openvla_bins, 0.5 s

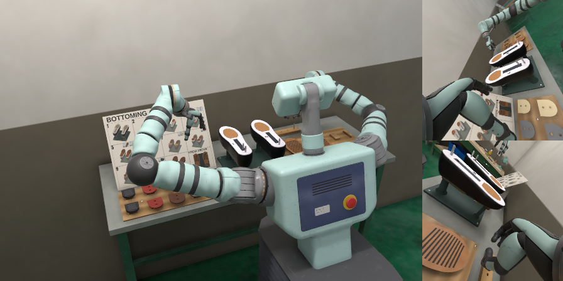R 361 -99 1681, 3 86 50, -100 6 -4, 7, tips 15 26 91, 15 54 92, 6 37 62. L -60 -31 1359, 4 86 51, -58 44 -69, 81, tips 13 10 103, 18 -89 104, 3 -90 105. Base. Camera 913, -4 -86 -51

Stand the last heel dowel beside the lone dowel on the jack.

158 123 210 130 154 144 24 128 128 128 128 128 128 128 128 128 128 128 128 128 128 128 255 128 128 128 128 128 128 128 128 128 128 128 128
